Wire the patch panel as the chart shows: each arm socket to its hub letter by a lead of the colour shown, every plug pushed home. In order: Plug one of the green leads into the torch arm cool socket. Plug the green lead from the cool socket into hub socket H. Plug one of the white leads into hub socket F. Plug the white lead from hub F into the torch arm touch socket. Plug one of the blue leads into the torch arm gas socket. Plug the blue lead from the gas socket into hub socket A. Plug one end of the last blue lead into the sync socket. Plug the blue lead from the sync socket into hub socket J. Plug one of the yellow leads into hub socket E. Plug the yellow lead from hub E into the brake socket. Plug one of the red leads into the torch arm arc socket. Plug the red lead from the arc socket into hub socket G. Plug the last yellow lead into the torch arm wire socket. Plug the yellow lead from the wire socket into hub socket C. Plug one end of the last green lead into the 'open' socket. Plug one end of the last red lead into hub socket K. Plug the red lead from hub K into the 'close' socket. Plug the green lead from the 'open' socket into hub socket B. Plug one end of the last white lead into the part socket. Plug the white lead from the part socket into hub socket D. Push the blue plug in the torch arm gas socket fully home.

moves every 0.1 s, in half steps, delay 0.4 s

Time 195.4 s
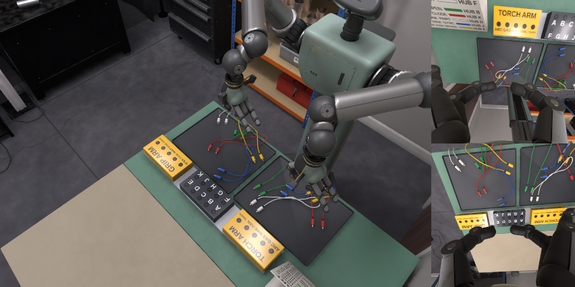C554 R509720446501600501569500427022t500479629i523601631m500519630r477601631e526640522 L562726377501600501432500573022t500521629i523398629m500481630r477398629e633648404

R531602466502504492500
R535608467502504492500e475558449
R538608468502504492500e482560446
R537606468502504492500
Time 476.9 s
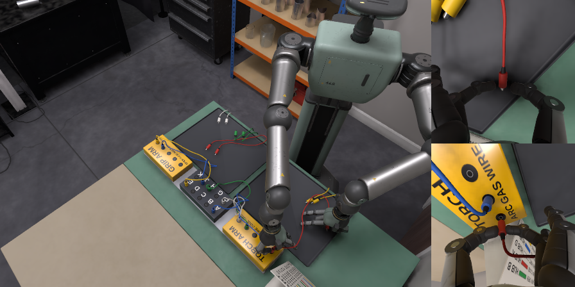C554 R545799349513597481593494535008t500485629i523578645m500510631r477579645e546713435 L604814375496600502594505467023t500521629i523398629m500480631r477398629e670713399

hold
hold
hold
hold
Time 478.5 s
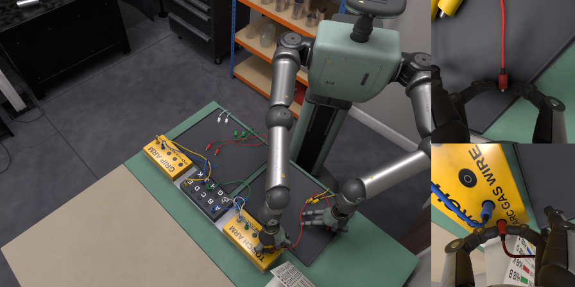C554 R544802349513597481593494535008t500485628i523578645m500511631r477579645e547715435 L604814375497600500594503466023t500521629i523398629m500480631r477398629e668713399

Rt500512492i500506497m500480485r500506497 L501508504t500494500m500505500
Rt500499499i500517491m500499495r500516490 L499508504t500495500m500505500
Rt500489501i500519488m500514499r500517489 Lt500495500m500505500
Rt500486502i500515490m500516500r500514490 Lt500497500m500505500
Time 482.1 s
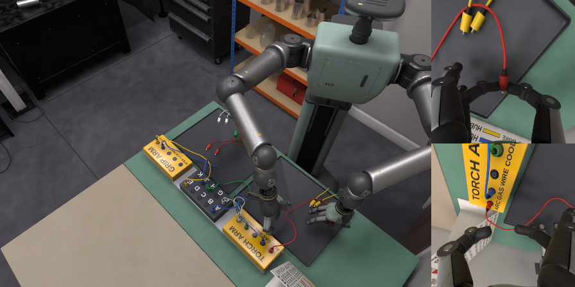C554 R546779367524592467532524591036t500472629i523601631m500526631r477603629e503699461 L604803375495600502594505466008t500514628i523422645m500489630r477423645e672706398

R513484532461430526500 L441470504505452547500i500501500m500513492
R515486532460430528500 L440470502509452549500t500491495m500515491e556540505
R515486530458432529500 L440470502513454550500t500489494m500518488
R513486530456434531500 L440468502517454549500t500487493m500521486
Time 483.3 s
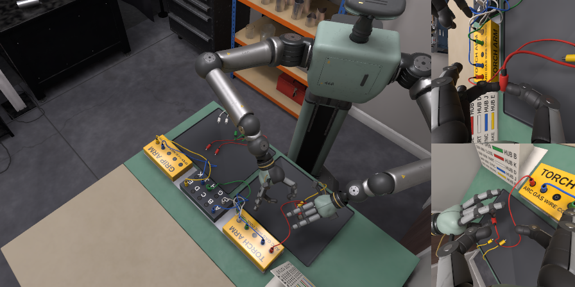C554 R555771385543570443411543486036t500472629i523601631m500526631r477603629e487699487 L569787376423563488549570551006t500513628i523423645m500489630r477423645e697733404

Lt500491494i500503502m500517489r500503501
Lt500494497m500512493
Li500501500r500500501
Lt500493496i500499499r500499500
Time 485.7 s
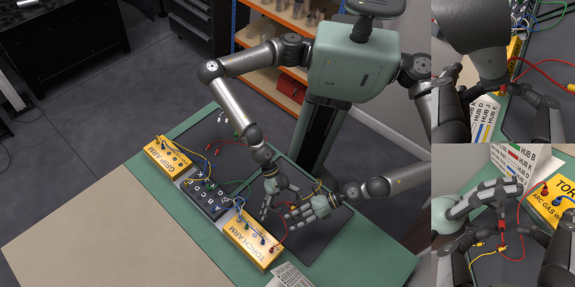C554 R560778380544569442410537476036t500472629i523601631m500526631r477603629e489702482 L563784376414550487531571563008t500514628i523423645m500489630r477423645e697739406

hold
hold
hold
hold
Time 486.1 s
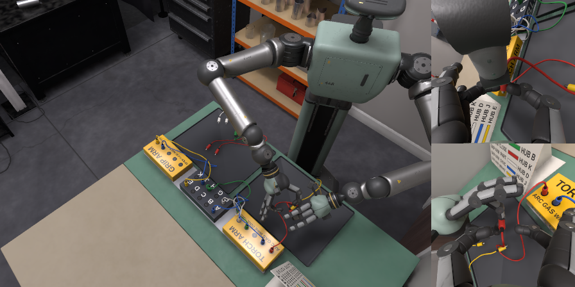C554 R560778380544569442410537476036t500472629i523601631m500526631r477603629e489702482 L563784376414550487531571563008t500514628i523423645m500489630r477423645e697739406

R504500501i500502498
R509508498496500499500t500504500m500496500
R512516495493502496500t500505500m500495500
R512520493493502496500i500502498m500495500
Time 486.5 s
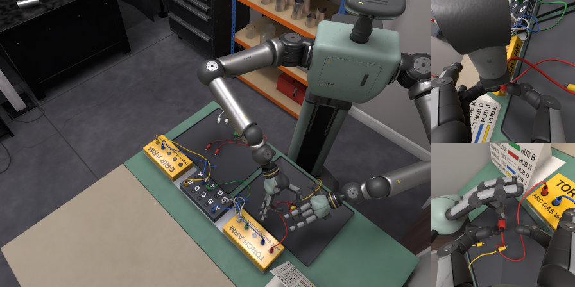C554 R560778380544569442410537476036t500472629i523601631m500526631r477603629e489702482 L563784376414550487531571563008t500514628i523423645m500489630r477423645e697739406

R512520495494500499500t500503500m500495500
R511514496t500503500m500495500
R508506500m500495500
Rt500503500m500495500
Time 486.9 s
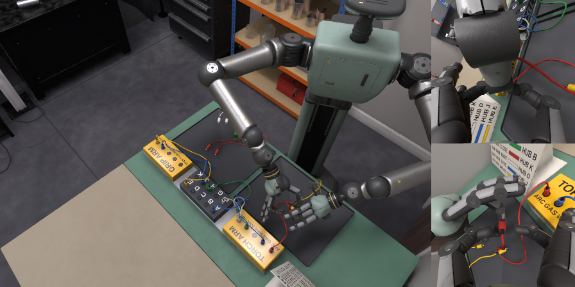C554 R561780379544567440411537475031t500474629i523601631m500523631r477603629e489704481 L563784376414550487531571563008t500514628i523423645m500489630r477423645e697739406

Rt500504500m500495500
Rt500504500m500495500
R502500500t500504500m500495500
Rt500504500m500495500
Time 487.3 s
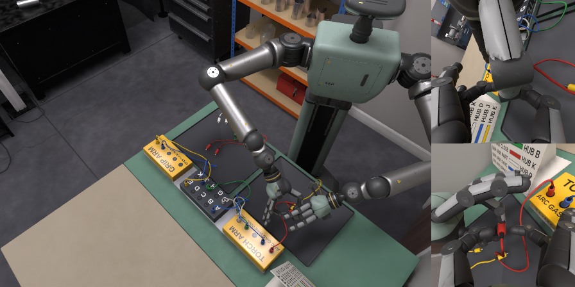C554 R563783378545565438411537474021t500478629i523600631m500517631r477603629e490707480 L563784376414550487531571563008t500514628i523423645m500489630r477423645e697739406

Rt500505500m500495500
Rt500503498i500502498m500494497r500499501
Rt500510493i500499501m500484488r500496504
Rt500516488i500496503m500475479r500494505
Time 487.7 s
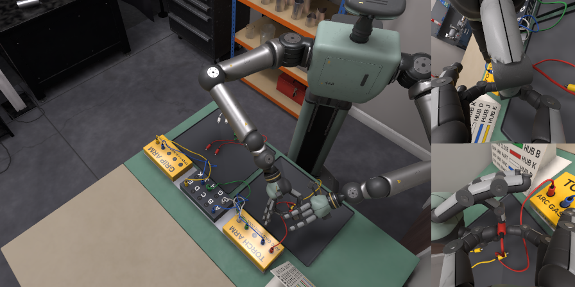C554 R563783378545565438411537474012t500482630i523600631m500511631r477603629e490707480 L563784376414550487531571563008t500514628i523423645m500489630r477423645e697739406

Rt500517488i500494505m500474478r500493506
Rt500518488i500493505m500472478r500492506
Ri500493505r500494504
Ri500494504
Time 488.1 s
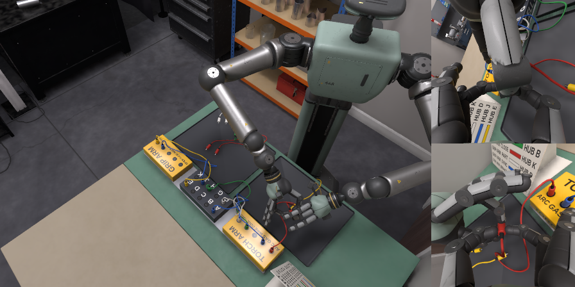C554 R563783378545565438411537474008t500484629i523599632m500510630r477601631e490707480 L563784376414550487531571563008t500514628i523423645m500489630r477423645e698739406

Ri500494504m500472477r500495503
Ri500495503r500494504
R503496505
hold
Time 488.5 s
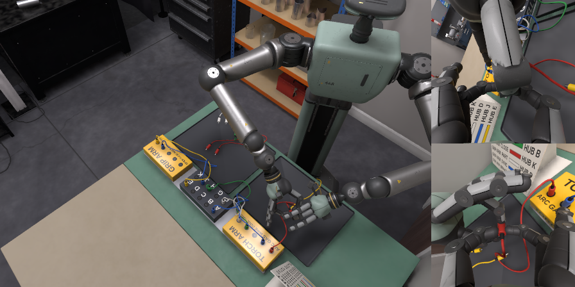C554 R563783378545565438411537474008t500484629i523591638m500510631r477591639e490707480 L563784376414550487531571563008t500514628i523423645m500489630r477423645e697739406

Ri500497501 Lt500492496m500514492r500499500
Lt500490494m500517489
R501498502i500497502r500500499 Lt500488493m500519487
Ri500495502 Lt500494497m500510495
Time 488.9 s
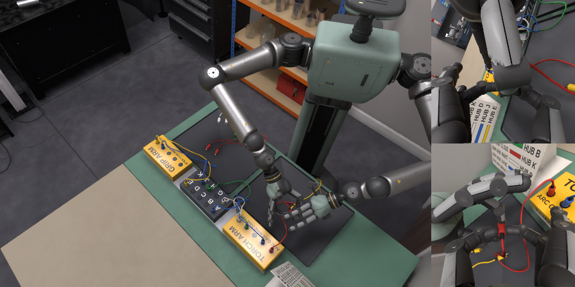C554 R563783378545565438411537475008t500484629i523585642m500510631r477585642e490707480 L563784376414550487531571563008t500514628i523423645m500489630r477423645e698739406

Ri500496502r500499500 Lt500501500m500500501r500501500
Ri500498501r500496502
Ri500498500r500494503 Lt500501500m500499500
hold
Lt500501500i500498499m500498499r500498499
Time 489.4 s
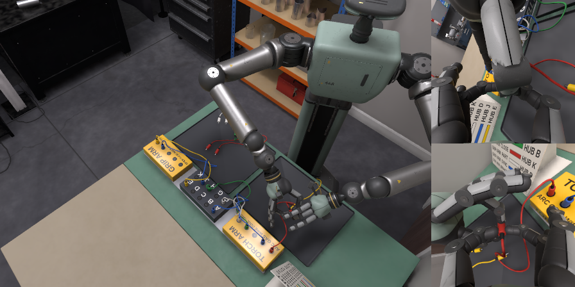C554 R563783378545565438411537475008t500484629i523579645m500510631r477584642e490707480 L563784376414550487531571563008t500515628i523423645m500488631r477422645e698739406

Lt500505500i500497499m500494499r500496499
L501498502t500507501i500486493m500492499r500486493
Lt500507501i500483491m500495500r500484491
Lt500502501i500484490r500485491
Li500490492r500488491
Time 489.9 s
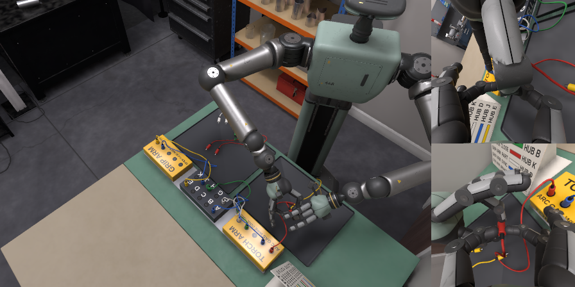C554 R563783378545565438411537474008t500484629i523577645m500510631r477578645e490707480 L563784376414550487531571563012t500516628i523422645m500486631r477422645e698739406

Lr500492493
Lt500499500i500496497r500495495
Lr500497497
L506496501
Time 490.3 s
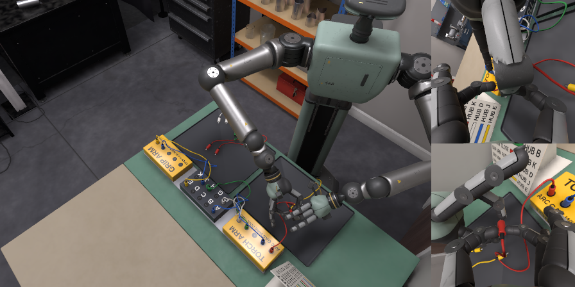C554 R563783378545565438411537474008t500484629i523577645m500510631r477578645e490707480 L563784376414550487531571563024t500522629i523403634m500480630r477405635e698739406

L516494502i500496496
R500494508 L533486500i500496496r500499500
R494488517 L551478500
R485476521505506495500 L549478501i500498498
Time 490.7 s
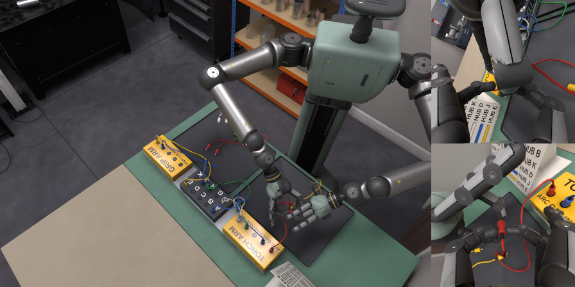C554 R563783378545565438411537474008t500484629i523577645m500510631r477578645e490707480 L563784376414550487531571563023t500521629i523402633m500480630r477399630e698739406

R476462521515516489500 L526488502
R460464519527526480500 L511502507491506494500
R442476521538540472500 L510512517478518480500i500495495
R432484525545550468500 L518518527465530467500e485450478
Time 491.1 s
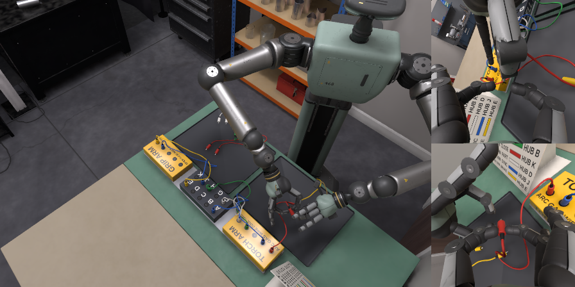C554 R562782380545565438411538475008t500484629i523577645m500510631r477578645e488706483 L571781375414550486531571563023t500521629i523401633m500480630r477397629e706737408

R431490529547552468500e493482519 L524522537457542457500e475440474
R429494528549556468500 L529524542454550452500e463442475
R429500528548558470500 L531526542456554452500e459440476
R432504527545558474500 L531526542460558453500
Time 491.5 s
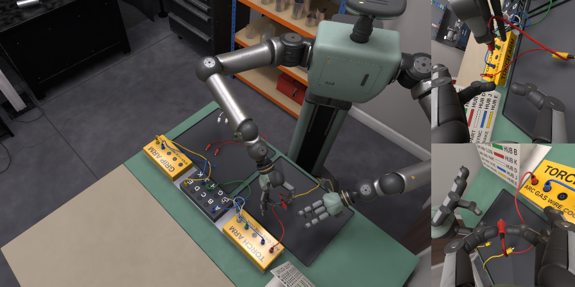C554 R551776385542571443417555507008t500484629i523577645m500510631r477578645e486702490 L574782378418556488543574552023t500521629i523403634m500480630r477397629e706731405

R432504527545560476500m500471476 L531526542464564454500
R432504527544562480500 L531526540469566456500
R432506527542562481500 L531528540475566457500i500498498
R434504527539564483500 L531526542481570458500
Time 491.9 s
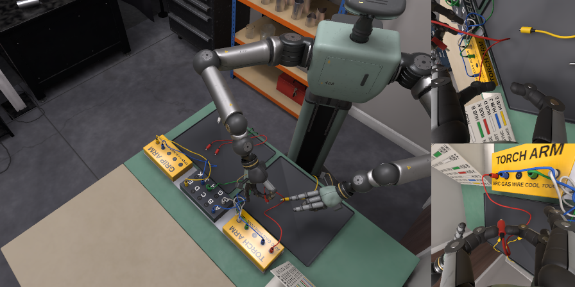C554 R535775391538580454446560559008t500484629i523577645m500510631r477578645e484700494 L581789386438578493578562503023t500521629i523402633m500480630r477397629e698718401

R434504527539566485500 L531526542486572457500i500495496e415458496
R432504527540568487500e506490483 L530524538490568463500e416462498
R432506527540568489500e508486477 L527522535495562468500i500493494
R436510526535566492500 L522516528498548475500i500497497
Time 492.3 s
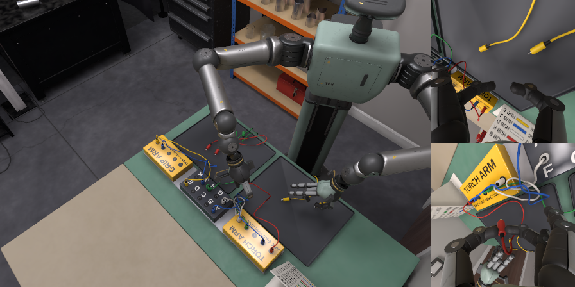C554 R520777397532588465491540591008t500484629i523577645m500510631r477578645e484700495 L588795395464593498581530450023t500521629i523403634m500480630r477397629e684709398

R441518523532564495500 L516510518500534482500
R452536519526552496500 L512506511502520490500
R470560513517532498500 L507502506501506496500
R486566509510518500500 L503500503
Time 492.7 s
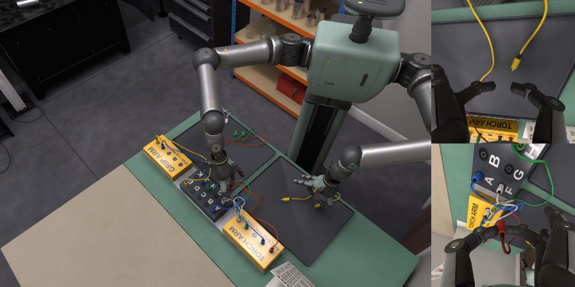C554 R504779403526594476542511590008t500484629i523577645m500510631r477578645e485698493 L595801403491600503551508414023t500521629i523398630m500480630r477397629e669703399

R495548503504510501500 L501498502500500500500
R497528503501506502500
hold
hold
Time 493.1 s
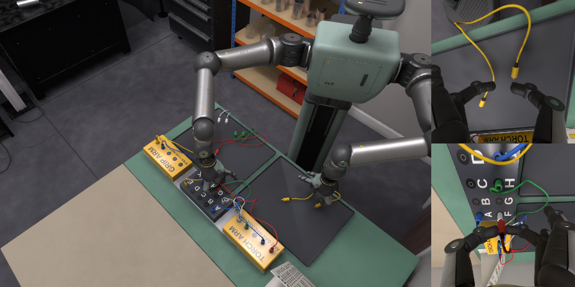C554 R494788406523596484569496572008t500484629i523577645m500510631r477578645e486701490 L597802405498600505540505409023t500521629i523398629m500480630r477397629e666702399

hold
hold
hold
hold
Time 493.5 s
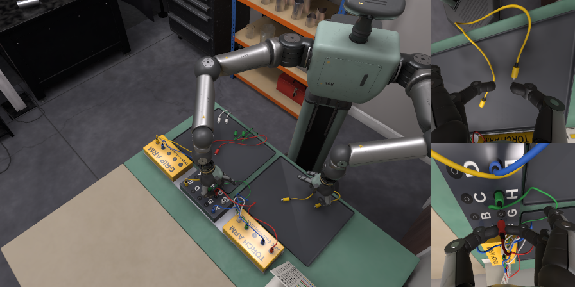C554 R493795407521597485573495569008t500484629i523577645m500510631r477578645e486704488 L596802405498600505540505409023t500521629i523398629m500480630r477397629e666702399

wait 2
R503504503501500502500 L505516487500502500500
R503510505505500503500 L508534473500506500500
R501512502 L508548473500506500500
R502510500t500517489m500471475 L507550481500504502500
R503510503 L506542493
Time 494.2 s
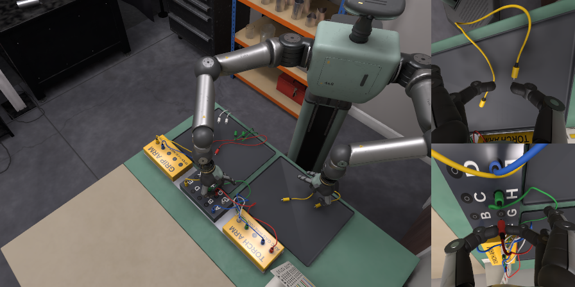C554 R493795407521597485573495569008t500484629i523577645m500510631r477578645e486704488 L596802405498600505540505409023t500521629i523398629m500480630r477397629e666703399

R503508503 L504528501
R503506503 L501514502498500500500
R504506501 L501504502
R502506500
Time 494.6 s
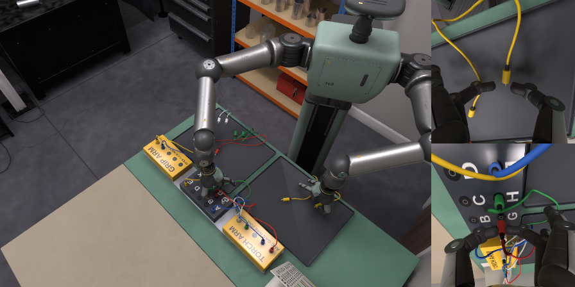C554 R493798407520597488572494569008t500484629i523577645m500510631r477578645e487705487 L598813399498600505537506407023t500521629i523398629m500480630r477397629e665709399

hold
Lt500501502
hold
hold
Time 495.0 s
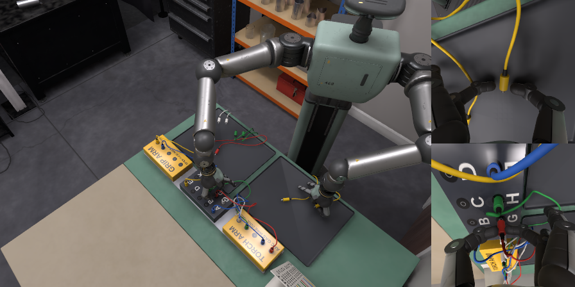C554 R493799407519597487573494569008t500484629i523577645m500510631r477578645e487705486 L598815399498600504537505407022t500521628i523398629m500480630r477397629e664710400

hold
R503510503
R503516503 Lt500501503
R501522502
R501524502
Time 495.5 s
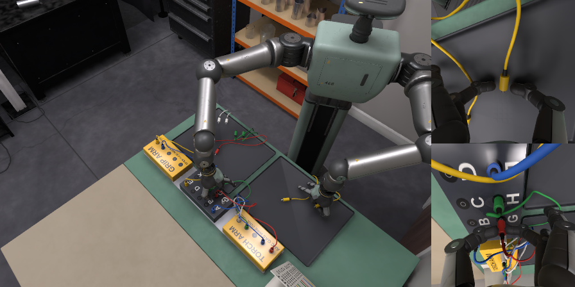C554 R493799407520597487573494569008t500484629i523577645m500510631r477578645e487705486 L598815399498600504537504407022t500520628i523398629m500480630r477397629e664710400

R501522502
Rt500518488m500472478 Lt500502502
R503506503
R503498503
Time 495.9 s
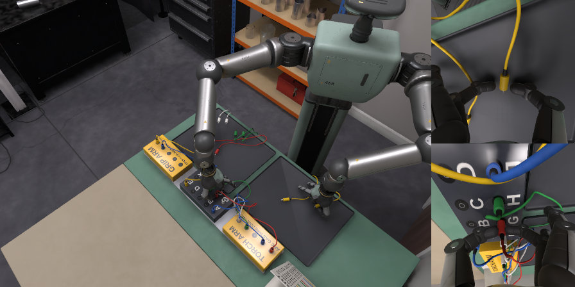C554 R493801407519597487573495569008t500484629i523577645m500510630r477578645e487706486 L598815399498600504537504407022t500520629i523398629m500480630r477397629e664710400

R503496503
Lt500502503
Rt500517489m500474480r500499500
hold
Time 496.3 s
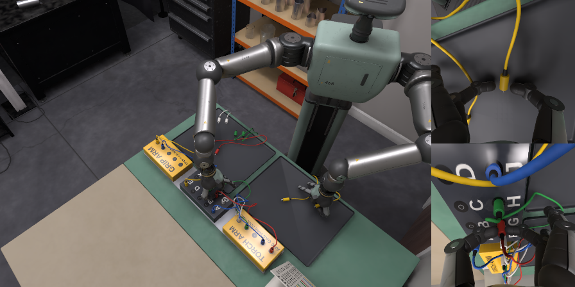C554 R493801407520597487573494569008t500484629i523577645m500510630r477578645e487706486 L598815399499600504537504407022t500520628i523398629m500480630r477397629e664710400

Rt500514492m500479485 Lt500500502m500501500
Rt500505498m500492496r500501500 L501506502t500496501m500505501
Rt500499500m500499500 L501508502
Rm500501500 Lm500505500
R502500500t500499500 Lt500498501m500505500
Rt500499500m500501500 Lt500498501m500505500
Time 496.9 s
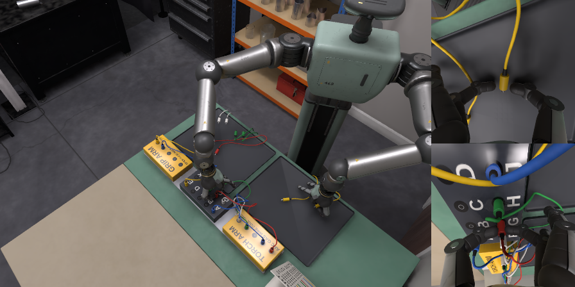C554 R493801407520597488573494569008t500484629i523577645m500509631r477577645e487706486 L598815399498600504537504407021t500520629i523398629m500481630r477397629e664710400

Rt500497500i500503499m500504500r500503499 Lt500501501m500501500
Rt500493499i500510495m500509499r500510495 Lt500496498i500502502m500510495r500501501
Rt500490500i500516491m500512499r500514492 Lt500489494i500506505m500519487r500504504
Rt500490500i500514492m500512500r500512492 Lt500484490i500506505m500526480r500507506
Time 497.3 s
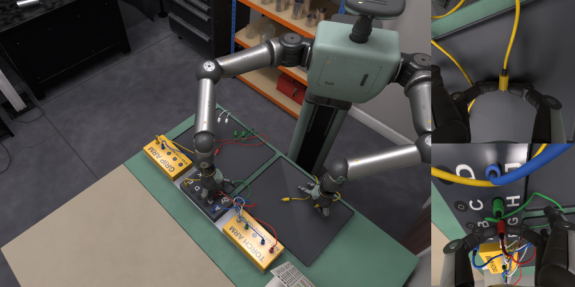C554 R493801407520597488573494569011t500482629i523577645m500511631r477578645e487706486 L597815399498600504537504407012t500516628i523398629m500487631r477397629e664710400

Rt500494500i500511493r500511492 Lt500485491i500506505m500524482r500507506
Rt500498500i500508494m500504500r500511492 Lt500484491i500506505m500525482r500507505
Rt500501500i500507494m500501500r500509493 Lt500484492i500506505r500508506
R503496503i500506496 L505502503i500506505
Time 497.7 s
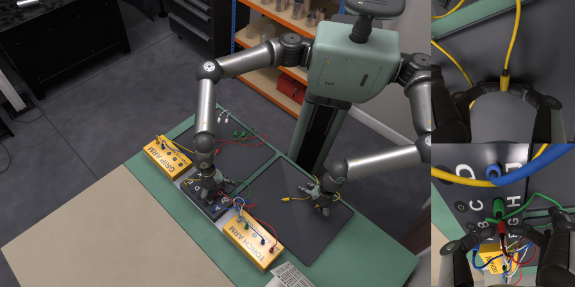C554 R493801407520597488573494569028t500475629i523589639m500520630r477589640e487706486 L597816399498600504537505407008t500515626i523401632m500490629r477400631e664710400

R501492502 L506496501i500507505
R499484506i500502499 L504488501
R491464512 L504478501
R485442519 L503466503i500504503m500526481r500503502
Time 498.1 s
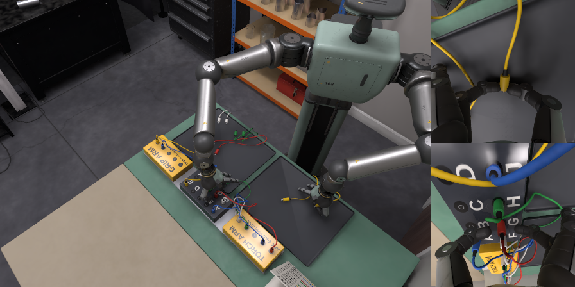C554 R493801407520597488573494569036t500472628i523599631m500526631r477601631e487706486 L597816399498600505537506407007t500514626i523404635m500490629r477405635e665710400

R484422523e493464521 L501452502
R491412522498498500500e498454518 L503446503500498502500
R524444512494482501500e499468514 L508462500500482508500r500502501e530482493
R562484498485464503500e497490512 L515484495500464518500e563502495
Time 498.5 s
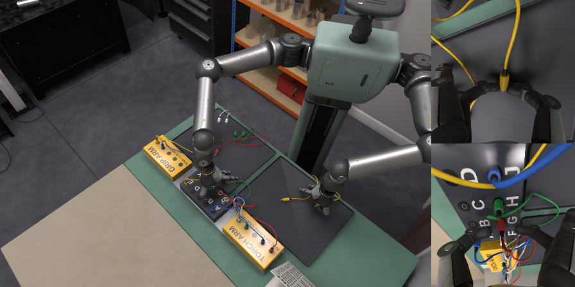C554 R491796409519597488573494569035t500473629i523603629m500526631r477602630e486703490 L598813399498600505537505407007t500514627i523410639m500489629r477410639e666707399

R595504490479448503500 L522494493502446527500
R612506488474440504500 L524492493505436532500i500499499r500503502
R618506487470438505500 L524490493509434533500
R616506489468438507500 L524490495512436536500
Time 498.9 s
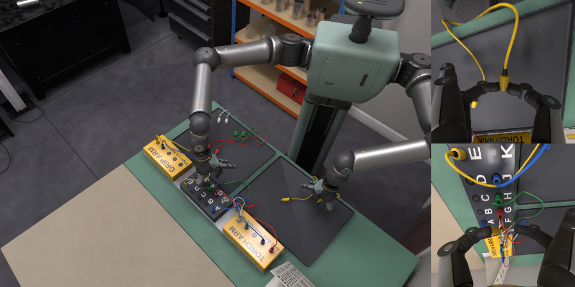C554 R493782412520597485566498575035t500473629i523602629m500526631r477602630e485697495 L598804399493600504545506411007t500514627i523412641m500489630r477412641e674704398

R615508491467438509500 L524490495516438537500r500501500
R616506489467438511500 L524490493520440538500e607536534
R616506489466440512500 L525492492526442539500
R616506487466442514500 L525494492529444540500r500503501
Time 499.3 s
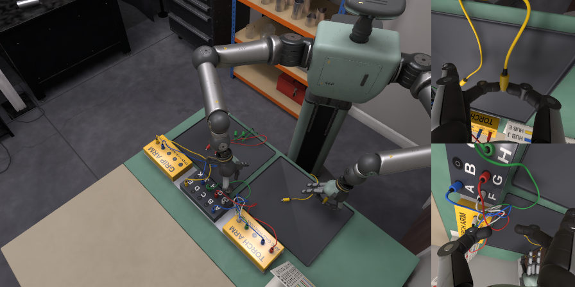C554 R517784408525594476526517595035t500473629i523602629m500526631r477602630e484699497 L602802397469595499577524442007t500514627i523414642m500490630r477415642e698712400

R616506487464442514500e515504456 L525492492532446538500
R616508489463442516500 L526490494536448539500t500485490r500504502
R614508488462444520500 L524490493537450542500r500504502
R614508488462446520500 L524494493539454542500
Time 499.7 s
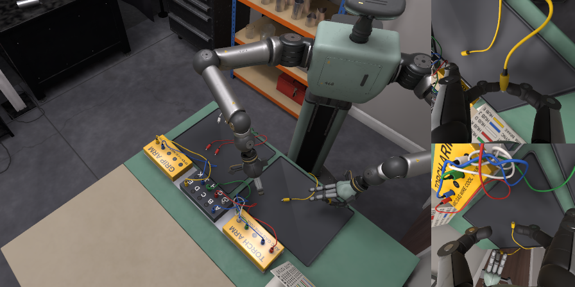C554 R542786405531589466479541589035t500473629i523602629m500526631r477602630e485702492 L607800395445583495583554487007t500514627i523415643m500490630r477416642e720720409

R614506488462448522500 L520492494536464537500
R614506488459448523500e540514427 L517494496533470533500
R612506488459450525500e550514428 L513496497525480524500
R612506488459450525500e553518426 L509496498517488516500
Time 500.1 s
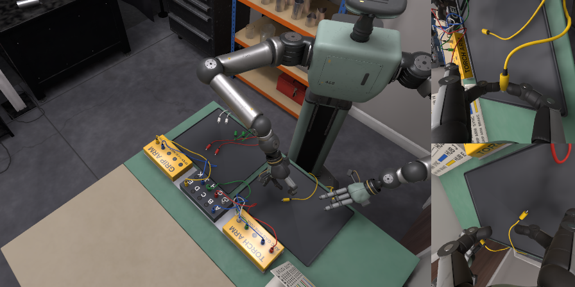C554 R568787402536583457439556556035t500473629i523602629m500526631r477602630e490704479 L611798393426566490559572535007t500514627i523415643m500490630r477421645e736726421

R601504489461456524500e557516435 L502496500508494510500
R584504493468466521500
R559502496476476515500
R539502499483484510500
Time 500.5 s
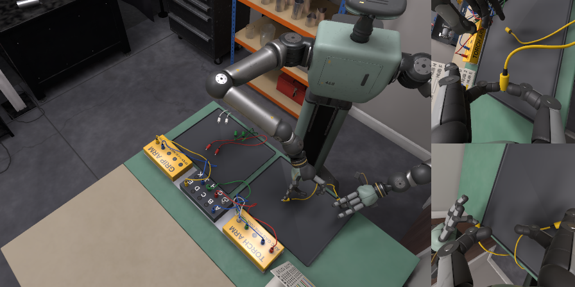C554 R594789398540575448415552510035t500473629i523602629m500526631r477602630e501707463 L614797392415552487534572561007t500514627i523415643m500490629r477422645e741729427

R518500502493492504500
R503498503
hold
hold
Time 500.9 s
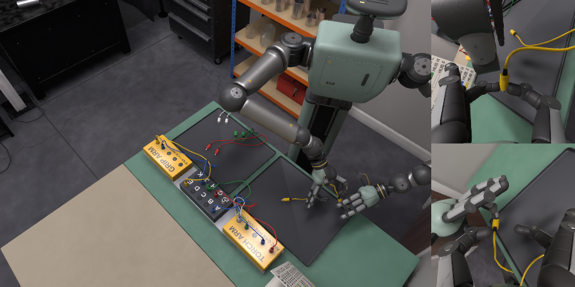C554 R610790396543569442410538479035t500473629i523602629m500526631r477602630e510709454 L615797392414549487531571563007t500514627i523415643m500490629r477422645e742730427

hold
hold
R497498503
R495500503 L497498503
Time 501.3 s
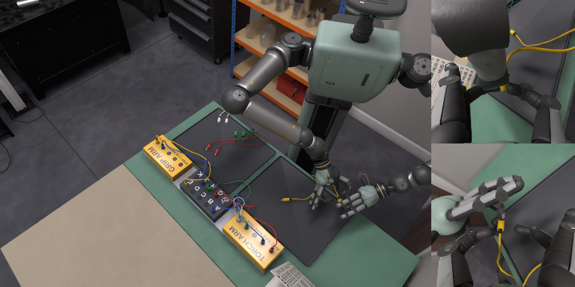C554 R612790396544569442410537476035t500473629i523602629m500526631r477602630e511709453 L615797392414549487531571563007t500514627i523415643m500490629r477422645e742730427

hold
hold
hold
R508508502499504504500t500503500m500497500
R516516502499508506500t500505500m500495500
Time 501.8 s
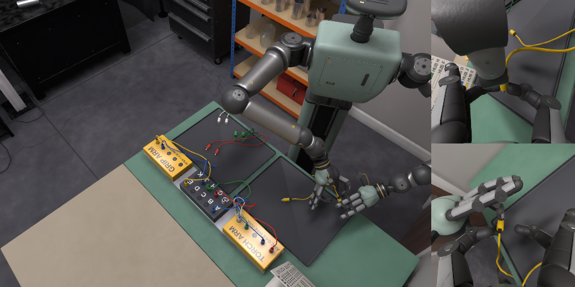C554 R611790396544569442410537476035t500473629i523602629m500526631r477602630e510709454 L614797392414549487531571563007t500514627i523415643m500490629r477422645e741730427

R517520498499510506500m500495500
R511520496499510506500m500495500
R507516498t500502500m500495500
R504508501t500502500m500495500
R500502502t500503500m500495500
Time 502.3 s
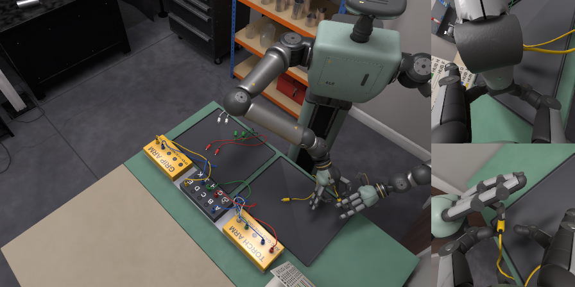C554 R613792396539570440408534479029t500476629i523602629m500523631r477602630e515711450 L614797392414549487531571563007t500514627i523415643m500490629r477422645e741730427

Rt500504500m500495500
Rt500504500m500495500
Rt500504500m500495500
Rt500504500m500495500
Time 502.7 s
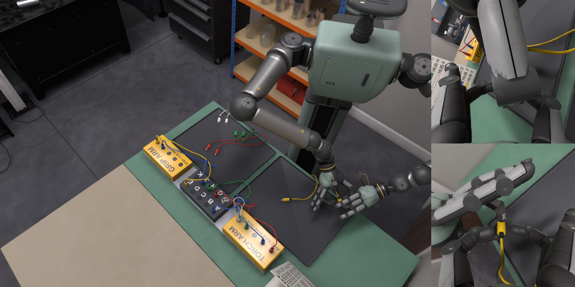C554 R615796395536570439407532482021t500478629i523602629m500517631r477602630e518713448 L614797392414549487531571563007t500514627i523415643m500490629r477422645e741730427

Rt500500499m500495500
Rt500503497m500494496r500499500
Rt500510493i500497502m500484488r500497503
Rt500517489i500494505m500476480r500494505
